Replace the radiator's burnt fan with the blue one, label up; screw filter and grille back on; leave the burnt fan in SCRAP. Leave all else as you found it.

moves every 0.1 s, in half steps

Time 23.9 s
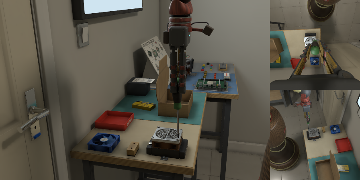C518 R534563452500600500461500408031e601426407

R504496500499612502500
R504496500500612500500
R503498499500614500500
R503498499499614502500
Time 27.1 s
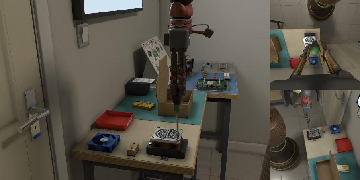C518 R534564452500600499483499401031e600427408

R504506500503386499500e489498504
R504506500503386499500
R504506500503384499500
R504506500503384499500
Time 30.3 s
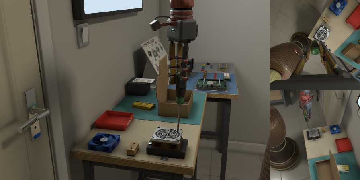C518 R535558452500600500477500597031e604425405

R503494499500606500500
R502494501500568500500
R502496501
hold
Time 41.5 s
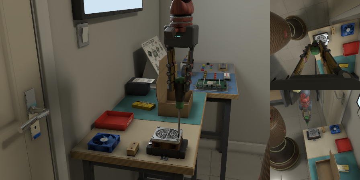C518 R535562452500600500418500557031e602427406

R503496499499614502500
R503496499499614502500
R504496500500614500500
R503498499500614500500
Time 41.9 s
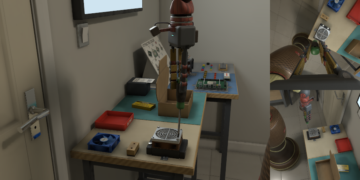C518 R535562452500600500488500599031e603427406

R501500498499606502500
R503506499499566502500
R504512500500516500500
R504510500501458498500
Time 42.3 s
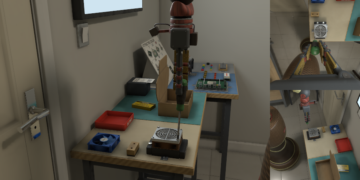C518 R535563452500600500522500598031e602427407

R504506500500412500500
R504506502500390500500
R504504502500386500500
R504504502500384500500
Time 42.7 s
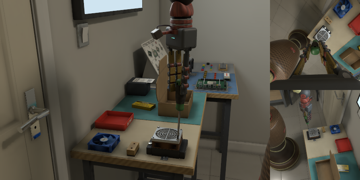C518 R535564452500600500447500585031e601428407

R504504500500384500500
R503504499500384500500
R503504499500384500500
R503504499500384500500
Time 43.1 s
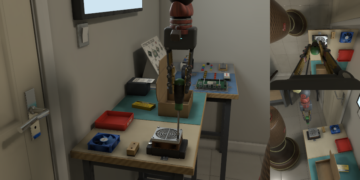C518 R535564452500600500401500517031e601428407

R504504500500384500500
R504504500501386498500
R503504499501386498500
R503504499501384498500
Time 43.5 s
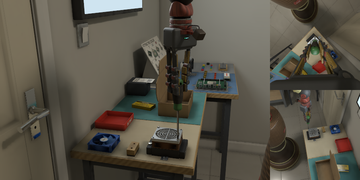C518 R534564452500600500421500439031e601428407

R503504499501384498500
R504504500500384500500
R504504500500384500500
R505504498501384498500
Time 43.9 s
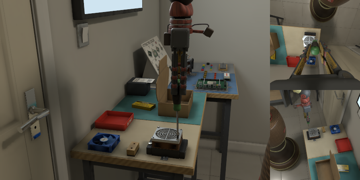C518 R534564452499600500493500400031e601428407

R503504497501384498500
R503504497501384498500
R505504498501386498500
R505504498500386500500
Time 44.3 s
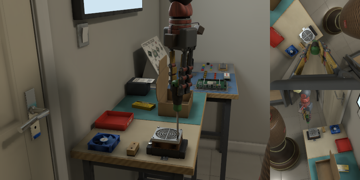C518 R534564452500600500569500428031e601428407

R506504501500384500500
R506504501501384498500
R504504500503392499500
R505504498502430501500
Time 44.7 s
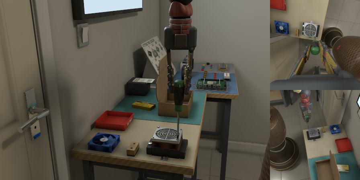C518 R534564451500600500600500497031e601428407

hold
hold
R504504502500498500500
hold
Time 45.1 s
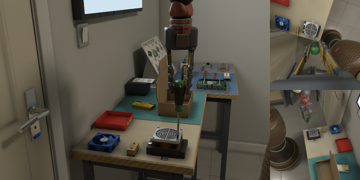C518 R534564452500600500600500503031e601428407

hold
R504474500
R501450507502502501500
R481456542500516500500
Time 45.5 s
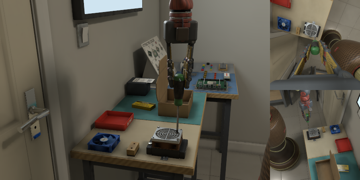C518 R534558453500600500600500501031e604427405

R460484581500532500500
R447502605500538500500
R447502604500544500500
R470498563502568501500
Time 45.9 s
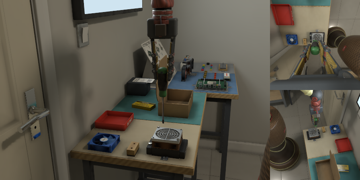C518 R522558473501600499595499470031e592431417

R492494523504594502500
R504492500503606503500
R504492500501608503500
R500498504500610500500
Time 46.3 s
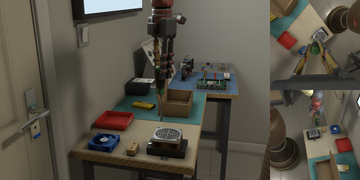C518 R523557474500600500547500412031e591431418

R497500507498610499500
R498498505497608501500
R503496503499608502500
R504496502500610500500
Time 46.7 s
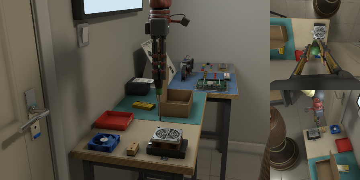C518 R522558476500600500469500405031e591432419

R504496502500610500500
R501498503500608500500
R502498505499608502500
R503498503499610502500
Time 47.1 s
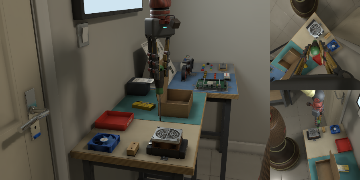C518 R522558476500600500410500457031e590432420

R503496503499610502500
R502496501500608500500
R502496501500608500500
R501496503500610500500
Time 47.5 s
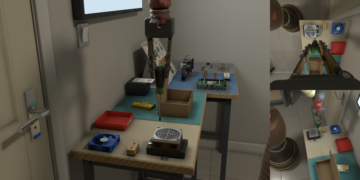C518 R522558477500600500406500535031e590432420

R501496503499610502500
R502496501499608502500
R502496501500608500500
R502496501500610500500
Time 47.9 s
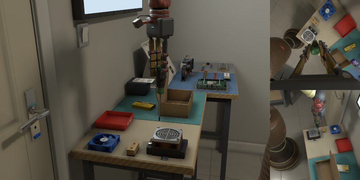C518 R521558477500600500460501592031e590432420

R499496502502610501500
R501496503501608503500
R502496501499602502500
R503496499500564500500
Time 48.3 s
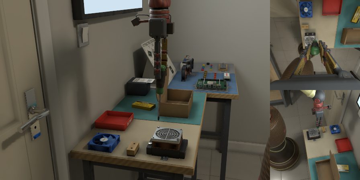C518 R521558478500600500533500594031e590432420

R502496501500524500500
hold
R503498499
R503498499500500500500
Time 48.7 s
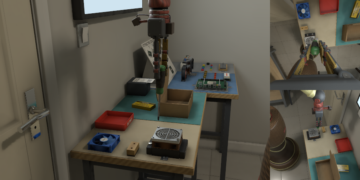C518 R521558478500600500537500593031e590432420

hold
R501506498
R501524498
R501534498
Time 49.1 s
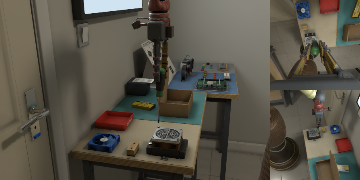C518 R521562477500600500537500593031e588433421

R500530500
R502518501500476500500
R503506499500432500500
R504502500502398501500
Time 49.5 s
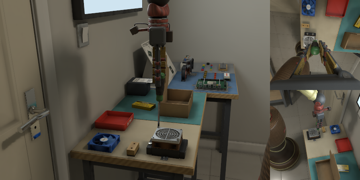C518 R521565477500600500506500600031e586435423

R503502499502386501500
R503502499500386500500
R502502501500386500500
R504502500500384500500
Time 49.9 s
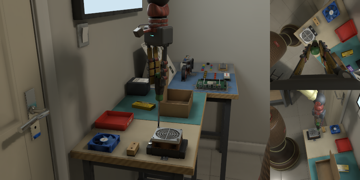C518 R520565478501600500430501572031e586435423

R504502500500384500500
R504502500500386500500
R503502499500386500500
R503502499500386500500
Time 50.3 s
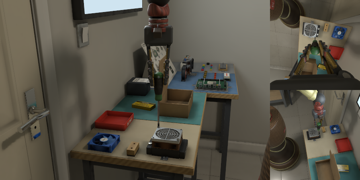C518 R521565478500600500400500496031e587435423

R503502499500384500500
R504502500500384500500
R504502500500386500500
R504502500500386500500
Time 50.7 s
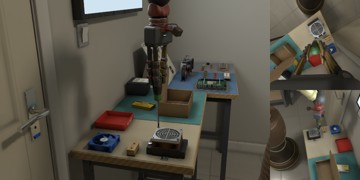C518 R521565478500600500436500423031e587435423

R503502499500386500500
R503502499501384498500
R503502497501384498500
R505502498500386500500
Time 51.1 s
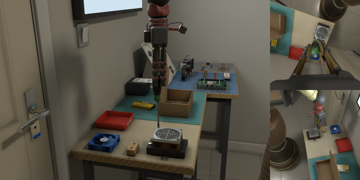C518 R520564478500600500514500401031e587435423

R505502498500386500500
R504502500501386498500
R503502499501384498500
R503502499503384499500
